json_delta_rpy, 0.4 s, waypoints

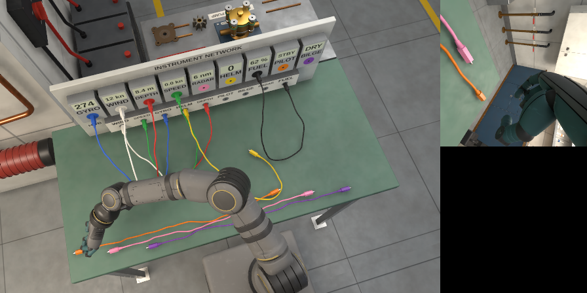R 320 497 99, 29 65 -71, -94 32 -9, 21, tips 14 16 90, 14 63 91, 5 37 62. Base. Camera 71 149 1181, 35 -10 -93, -29 -96 -1

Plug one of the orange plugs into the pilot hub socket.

{"arm": {"position": {"x": -10.3, "y": 39.1, "z": -68.6}, "rotation": {"roll": 0.4, "pitch": -1.7, "yaw": 7.0}, "grip": 0.25, "thumb": {"thumb_x": 0.1, "thumb_y": -0.2, "thumb_z": 0.0}, "index": {"index_x": 0.0, "index_y": 0.1, "index_z": 0.0}, "middle": {"middle_x": 0.0, "middle_y": -0.4, "middle_z": 0.0}}, "base": {"forward": 0.0, "left": -0.1, "turn_left": 0.0}}
